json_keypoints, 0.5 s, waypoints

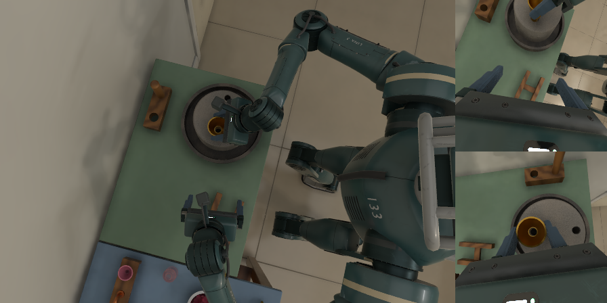R 482 -67 891, 54 7 -84, 15 -99 1, 54. L 432 133 947, 8 -50 -86, -99 -15 0, 110. Base. Camera 404 137 1796, 4 -16 -99, -97 -26 1
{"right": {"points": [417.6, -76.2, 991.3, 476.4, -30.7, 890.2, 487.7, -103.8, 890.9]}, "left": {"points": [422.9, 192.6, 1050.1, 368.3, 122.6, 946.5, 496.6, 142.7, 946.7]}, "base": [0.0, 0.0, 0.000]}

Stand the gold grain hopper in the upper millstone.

{"right": {"points": [418.0, -77.2, 973.5, 476.8, -35.5, 872.3, 487.3, -98.9, 872.7]}, "left": {"points": [423.8, 192.4, 1049.2, 368.9, 123.0, 945.3, 497.4, 142.0, 946.0]}, "base": [-0.4, 0.0, 0.000]}
